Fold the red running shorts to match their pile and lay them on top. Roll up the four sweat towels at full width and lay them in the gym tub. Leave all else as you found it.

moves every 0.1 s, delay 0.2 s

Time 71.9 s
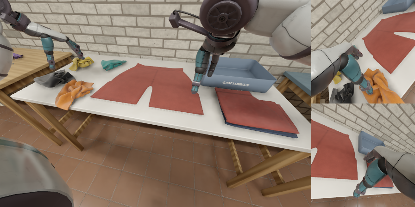C544 R542554343501600500553500585119t521486652i530630654m506630655e626511261 L387556388500600500447500415119t521513652i530370654m506370654e345580291 E533543

hold
E490498
E466495
E433489
E401484
E381481
E377480
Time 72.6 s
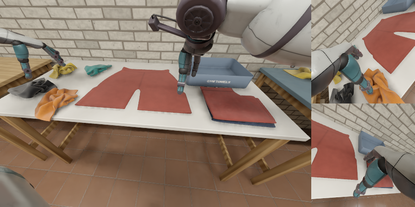C542 R522555348501600500538500592119t521486652i530630654m506630655e619512281 L362557367500600500462500407119t521513652i530370654m506370654e337580264 E523542

E390482
E418486
hold
hold
hold
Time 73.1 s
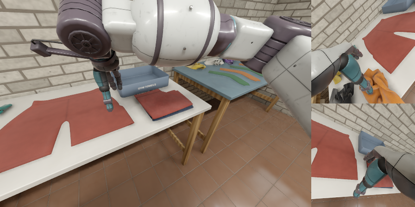C537 R455557340501600500482500598119t521486652i530630654m506630655e573514336 L311559269500600500518500402119t521513652i530370654m506370654e345582169 E491536

hold
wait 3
R500499500 L500499500
R500496500e498506502 L500496500e500498501
R500491500e497511502 L500491500e500495503
R500486500e496508502 L500486500e500490503
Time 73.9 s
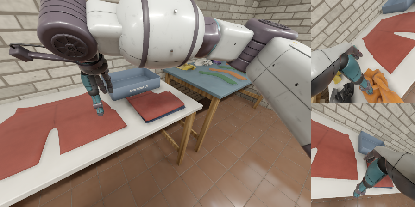C536 R451557338501600500478500598119t521486652i530630654m506630655e569514339 L309559261500600500523500403119t521513652i530370654m506370654e348582162 E488536

R500482500e496502500 L500482500e500485502
R500478499501500500500e496498499 L501479499e500481501
R500475499e496495499 L501475499e499479502
R500473500e495493499 L500473500501500500500e498478503
R500476501e496492498 L500476501e498479502
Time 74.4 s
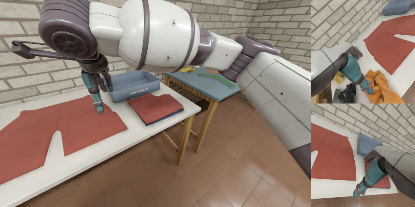C536 R450556340500600501478499597119t521486652i530630654m506630655e566525342 L309558263500600500523500403119t521513652i530370654m506370654e347582166 E488536

R500481500e497491498 L500481501e499482501
R500483500e498491498 L500483500e500484501
R500481500e498489498 L500480500e500482502
R500478500e498487498 L500478500e500480502
R500478500e498486497 L500478500e500479501
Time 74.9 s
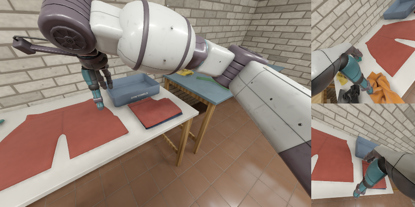C536 R450554342500600501478499598119t521486652i530630654m506630655e564530343 L308557265500600501523501403119t521513652i530370654m506370654e346583169 E488536

R500477500e498486497 L500478500e500479501
R500477500e498486497 L500477500e499478501
R500479500e498486497 L500478500e500480501
R500479500e498485497 L500479500e500480501
R500477500e498484497 L500478500e500480501
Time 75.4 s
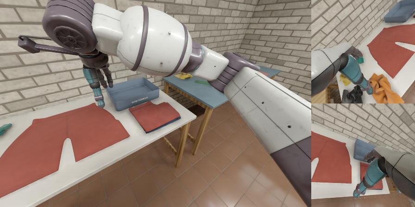C536 R449554345500600501478499597119t521486652i530630654m506630655e562535345 L308557268500600501523501403119t521513652i530370654m506370654e345584173 E488536

R500479500e498485497 L500479500e500480501
R500479500e498486496 L500479500e500480501
R500479500e499485496 L500479500e501480500
R500478500501500500500e499484495 L500477500e501479500
R500478500e499484494 L500477499e501479500
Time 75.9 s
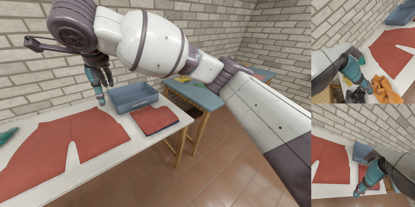C536 R448555349501600501478499597119t521486652i530630654m506630655e560539346 L307558272500600501523501403119t521513652i530370654m506370654e344584177 E488536

R500478499e499484494 L500478499e501479500
R500479499e499486493 L500479500e501480499
R500480500e499487492 L500480501e502480499
R500483501e500488491 L500482501e503480499
R500487500e501490490 L500486500e504483498
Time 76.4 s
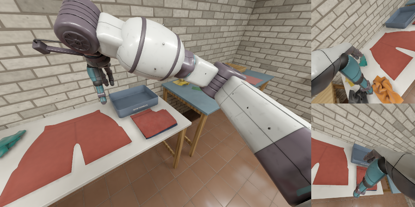C536 R447557354501600502478499597119t521486652i530630654m506630655e558545348 L306559276500600501523501403119t521513652i530370654m506370654e343587182 E488536

R500493501499500500500e499498491 L500492500e503488498
R500498501e497506494 L500497501e502494500
R499504501e496511498 L500501501499500500500e500499501
R499501501500500500500 L499500501
hold
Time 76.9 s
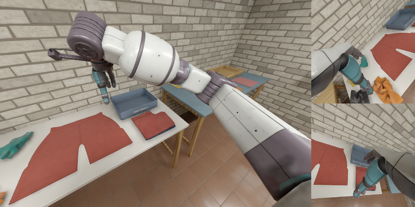C536 R446563361501600500478500597119t521486652i530630654m506630655e556554351 L304565284500600500523500403119t521513652i530370654m506370654e343592189 E488536

hold
L501498499
E505502
E526510
E557521
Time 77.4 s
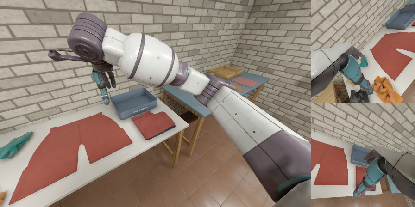C536 R445563361501600500478500597119t521486652i530630654m506630655e556555351 L304565283500600500523500403119t521513652i530370654m506370654e343591189 E488536

E588531
E605537
E603536
E580528
hold
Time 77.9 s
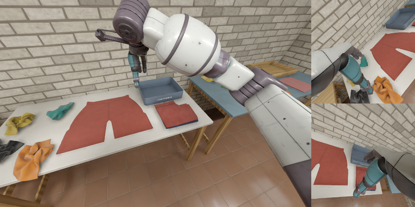C543 R488561373501600500508500600119t521486652i530630654m506630655e590553329 L330563342500600500492500400119t521513652i530370654m506370654e338589240 E506542

R500500500
hold
hold
hold
hold
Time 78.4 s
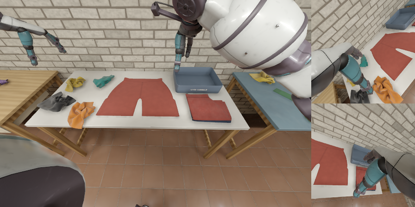C548 R527559372501600500535500594119t521486652i530630654m506630655e613551302 L366561386500600500465500406119t521513652i530370654m506370654e346587285 E522548

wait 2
B501503500
B503507500
B505511500
B507514500
B509518500
B510522501
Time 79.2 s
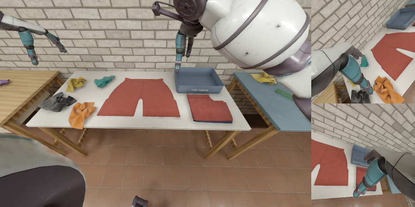C548 R527559372501600500535500594119t521486652i530630654m506630655e613551303 L366561386500600500465500406119t521513652i530370654m506370654e346587286 E522548

B511525501
B513528500
B514530500
B515532501
B516534501
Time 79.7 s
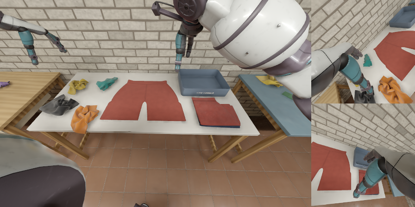C548 R527559372501600500535500594119t521486652i530630654m506630655e613551302 L367561386500600500465500406119t521513652i530370654m506370654e346587286 E522548

B517536500
B518538500
B518539501
B518539501
B518538501
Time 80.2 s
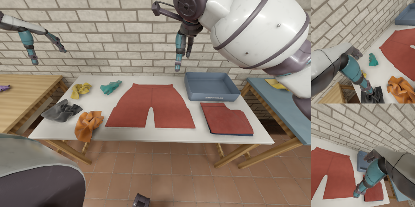C548 R527559372501600500535500594119t521486652i530630654m506630655e613551302 L367561386500600500465500406119t521513652i530370654m506370654e346587286 E522548

B517538501
B517537500
B517536500
B516535501
B515533501
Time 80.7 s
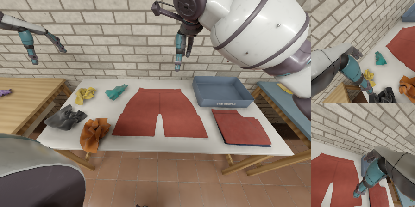C548 R527559372501600500535500594119t521486652i530630654m506630655e613551302 L367561386500600500465500406119t521513652i530370654m506370654e347587285 E522548

B514530500
B513527500
B512525500
B510522501
B508518501
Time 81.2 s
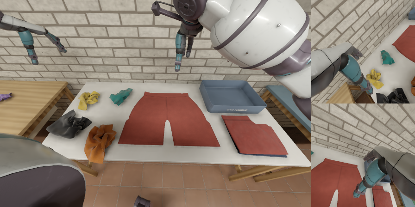C548 R527559372501600500535500594119t521486652i530630654m506630655e614551302 L367561386500600500465500406119t521513652i530370654m506370654e347587285 E522548

B506514500
B505511500
B503507500
hold
hold
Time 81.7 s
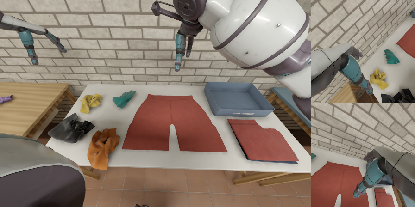C548 R527559372501600500535500594119t521486652i530630654m506630655e614551302 L367561386500600499465500406119t521513652i530370654m506370654e347587285 E522548

hold
hold
hold
hold
R496501498500499500500e501496500 L506501502500501500500
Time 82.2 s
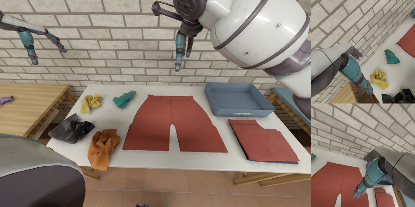C548 R527559372501600500535500594119t521486652i530630654m506630655e613551302 L367561386500600500465500406119t521513652i530370654m506370654e346587286 E522548

R493501494500497500500t500501500i500499500m500498500e503491499 L513501503t500499500i500501500m500501500
R489502491500496500500t500504501i500498501m500499500e504485498 L520501505500502500500t500496501i500502501
R485503489500495500500t500501500i500499500m500499500e504480498 L527502507500504500500t500499500i500501500
R480504486500493500500t500503501i500497501m500499500e505475497 L534505510500505500500t500497501i500503501m500501500
R477506484500491501500m500498500e505474497 L539507512500505499500m500502500
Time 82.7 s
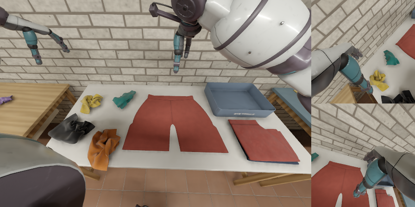C548 R524560370501600500532500595119t521488652i530628654m506629654e614547302 L371561387500600500463500407119t522512652i530372654m506370654e347586286 E522548

R476507483500491501500t500503501m500499500e501484499 L541507512500505499500t500497501m500501500
R476508482499491501500t500503500i500498500m500498500e497498502 L542508512501506499500t500497500i500502500m500502500
R476508482500491501500t500502500i500498500m500495500 L542508512501506499500i500502500m500505500
R476510483500490501500t500505501i500497501m500497500 L542510512500506499500t500496501m500502500
R476511483500490500500t500501500i500499500m500499500 L542510512501506499500t500485503i500509502m500506501
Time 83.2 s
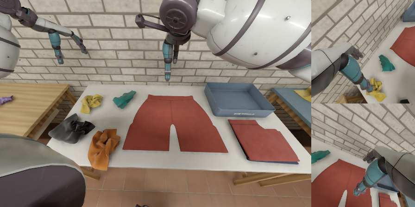C548 R513563361501600500517500598114t522492653i530625655m506628654e615538302 L392565394499600499454499411114t522508653i530375655m506372654e346581291 E522548

R477511483499490500500t500503500i500496500m500497500 L541510512501506499500t500497500i500502500m500502500
R477512482499490501500i500498499m500495500 L541512511501506499500i500502499m500505500
R477513483500490501500t500503499i500498499m500495500 L541513512501506499500t500502500i500499500m500501500
R477515483500490501500t500501500i500501500m500499500e493508505 L541514512501506498500t500486501i500509501m500506500e516508521
R477516484500489501500t500510501i500494501m500497500 L541514512501507498500t500500499i500502500m500502500e522518524
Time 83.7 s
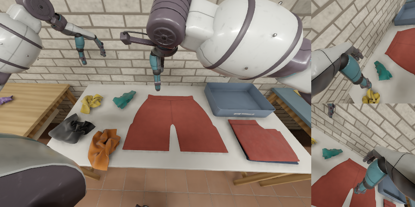C548 R500569351501600500499500600104t522496654i530620655m506622654e611543304 L414571401499600499445499417101t522501654i530381655m506378655e347572297 E522548

R478517484500489500500t500502500i500498500m500498500 L541517512500507499500i500500499m500504500
R478517484500489500500t500503500i500497500m500495500 L540517512501507499500t500505498i500499499m500504500
R478519483499488501500t500500499i500498499m500495500 L538519511501507499500t500498499i500502499
R478520484499488501500t500503500i500497500m500495500 L537520510500507500500t500495500i500503500m500505500
R479521485500488501500t500503500i500496500m500495500 L537520510501507500500t500496500i500504500m500504500
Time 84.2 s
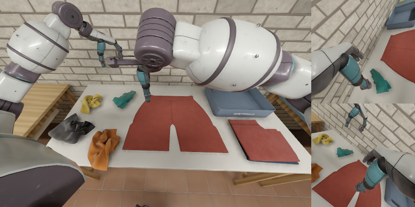C548 R488578342501600501479500598095t522502654i530617655m506617654e606547307 L435579407500600499435499424096t522500653i530383655m506384655e358579310 E522548

R479523485500488501500t500504500i500495500m500495500 L537522510501507499500t500494501m500502500
R479525484500487501500t500504500m500496500 L536524510500508500500t500484500i500510500m500504499
R480525485500487501500t500504500i500496500m500495500e495515501 L535525510500508500500t500498500i500501500m500503500
R482527486500487500500t500504500i500495500m500496500 L533527510501508500500t500499500i500502500m500505500
R482529487500486500500t500505500i500496500m500498500 L532529509501508500500t500502500i500503500m500505501
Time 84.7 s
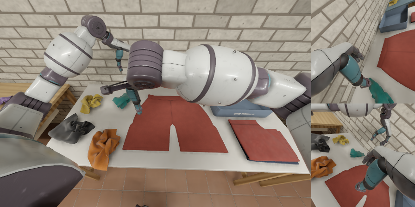C548 R476590333501600500457500590083t522506653i530610655m506609654e602557308 L455591413500600499425499434080t522490654i530390655m506389654e372588320 E522548

R482530487500486501500t500516500i500490500m500495500 L530529508501508499500t500497500i500504500m500505500
R483532488500486501500t500501500i500499500m500497500 L529531508500509499500i500504500m500505500
R485534489500485501500t500501500i500497500m500495500e498519496 L527534507500509500500t500497500i500504500m500505500
R486536490499484501500t499500500i500496500m500495500e499518495 L525535507501509500500t500497500i500504500m500505500
R488537491499484501500i500495500m500495500e500519494 L522538506501509500500t500497500i500504500m500505500
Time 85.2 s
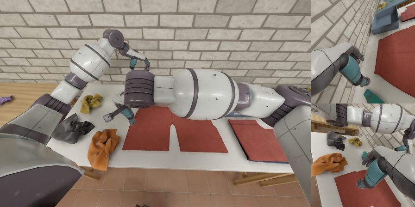C548 R467606326501600501435500576064t522518654i530601655m506603654e599566308 L472606419500600499415499447070t522487654i530395655m506397655e385597326 E522548

R489539491500484501500i500495500m500495500e500520494 L519539505501509499500t500495500i500504500m500505500
R491540493500484501500t500504500i500495500m500495500e501518494 L516540504500510500500i500505500m500505500
R493541495500484501500i500495500m500495500e501516494 L513540504500510500500t500495500i500505500m500505500
R496541497500484501500t500504500i500495500m500495500 L509539503501510500500i500506500m500505500
R497542498500485501500t500504500i500495500m500495500 L505541501501509500500t500496500i500506500m500504500
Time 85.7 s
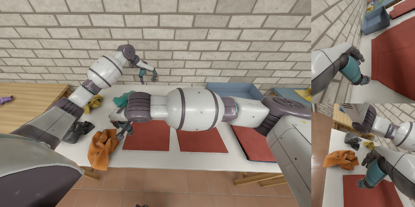C548 R460626320501600500415501553058t521518654i530596655m506596654e598575306 L483627422500600499407499462058t522482654i530402655m506405655e396604328 E522548

R499542499500489501500t500505500 L503541501500506500500t500496500i500506500
R500542500t500505500 L501541500500503500500t500496500
R500538500499498500500t500506499i500496499m500498499e498518493 L500538499t500498500m500501500
R500531500t501511498i500492499m500496499e498514495 L500531499t500492499i500505499m500503499
R500522500t500501500i500501500m499500500e499511495 L499522500t500498500i500500499m499500500
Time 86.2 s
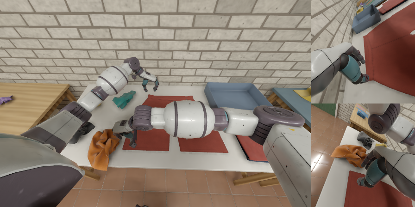C548 R459649319500600500406500533044t521525654i530590655m506589654e597584302 L486649423500600499403500475045t522476654i530411655m506410655e402610327 E522548

R501517499m500501501e500510495 L499517500i500499500
R500508500t499495501e500505497 L500508500m500499500
Ri500501500e500502499
R500500500
L500500500
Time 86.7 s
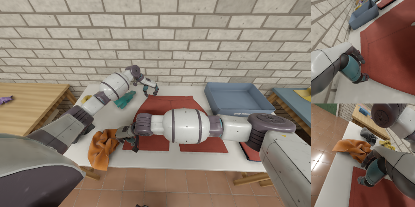C548 R459661320500600499405500532041t521528653i530589655m506589655e596590300 L486661423500600500403500476041t522473654i530411655m506411654e403614325 E522548

hold
R500502500 L500502500500501500500
R501504500 L499504499
R501506500501501500500 L499505498500502500500
R500505500 L499505498500502499500
R500505499 L500505498500502499500
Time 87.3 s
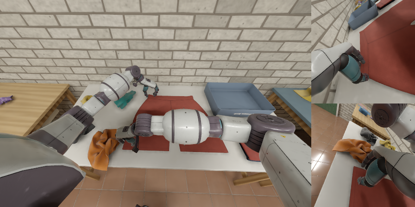C548 R459662320500600500405500532042t521527653i530589654m506589655e596591300 L486662423500600500403500477042t522473654i530411655m506411654e403614324 E522548

R500505499 L500505499500502500500
R500506500 L500505499
R500506500 L500505500500501500500
R500505500 L500506500
R500505500 L500505500
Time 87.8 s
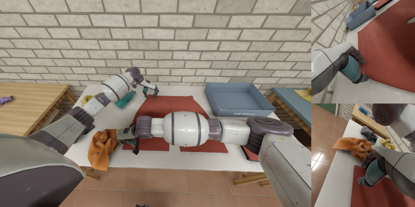C548 R459664319500600500406500533042t521527653i530589654m506589655e596593299 L486664422500600500402500480042t522473654i530411655m506411654e404615324 E522548

R500505500 L500505500
R500505500 L500505500
R500505500 L500506500
R500500500 L500500500
Lm500499501
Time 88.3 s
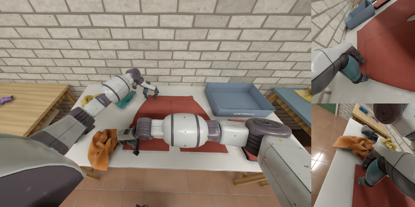C548 R459667319500600500406500533042t521527653i530589654m506589655e596595298 L486667422501600500402501480041t522473654i530411655m506411654e405615324 E522548

Li501499500
hold
hold
Li500499500
hold
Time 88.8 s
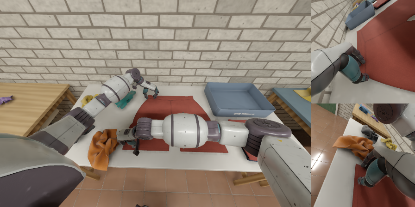C548 R459667319500600500406500533042t521527653i530589654m506589655e596595298 L486667422501600500402501480042t522473654i530411655m506411655e405616324 E522548

R500501500 L500502500
R500502500
R500503500 L500503499m499499500
R500503500
L500503500
R501504501t501500500
R501503501m500501500 L500504500m500498500
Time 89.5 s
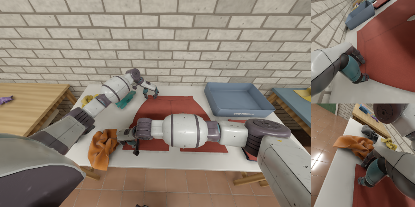C548 R459668319500600501406500533042t521527653i530589654m506589655e596595298 L486667422501600500402501480042t522473654i530411654m505411654e405616324 E522548

Rt501501500m500499500 Lt500498499m500500501
Rt501502500i500499500 Lt500497499
Rt501510498i500494499m500496499 Lt500490498i500505499m500502499
Rt502517496i500490498m500494498 Lt501483497i500510499m501505499
Rt502521495i500487497m500493498 Lt502478495i500514497m501507498
Rt503524493i500485496m500492498 Lt502476493i500517496m500509498
R499502500t501515496i500490498m500494499 Lt501485495
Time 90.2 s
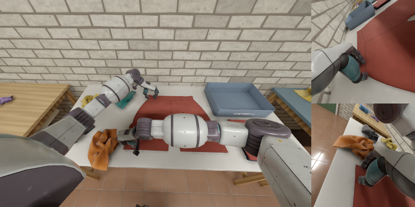C548 R459668319501600500406500533030t521535652i530584654m506585654e596595298 L486667422501600500402501480030t522464652i530414654m506414653e405616324 E522548

R499502500t500505500i500496500 Lt500497500i500504500m500503501
R500502500t499496503i500501502m500498501 Lt499504503i500500501m500500502
Rt499493503i500503501 L499503500t499507503i500499501
R500503500t499492503i500503501 Li500499501m500500501
Rm500499501 Lt499505502i500498501
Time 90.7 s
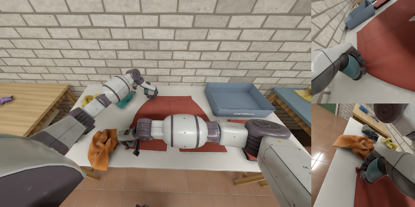C548 R459668319500600501406500533003t523552649i530573652m506578652e596596298 L486667422501600500402501480005t523449649i530425652m506422653e405616324 E522548

Rt499494502i500502501m500500501 Lt499504502m500500501
Rt500493502i500502501m500501501 L499505501t499505501i500497501m500499501
Rt499489502i500505501m500504501 L499505501t499508501i500496501m500497501
Rt499487502i500506501m500506501 L499504500t499511501i500494501m500496501
R501503501t500488502i500506501 Lt499510502m500495501
Rt500488503i500505501m500505501 Lt500508502i500495501
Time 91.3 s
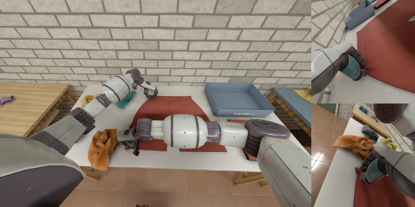C548 R459668320500600501406500533011t522546651i529576653m506577653e596596298 L486667422501600500402501480013t522457652i530423653m506422653e405616324 E522548

Rt500494502i500502501m500502501 Lt500504501i500497501m500499501
Rt500498501i501500500 Lt501500500i500499500
Rt501508498i500493498m500497499 L500504501t501493499i500504499m500502500
R501503501t502516496i500488497m500494498 Lt501487497i500507498m500503499
R501503501t502520494i499487496m500493498 Lt502482495i500511497m500505498
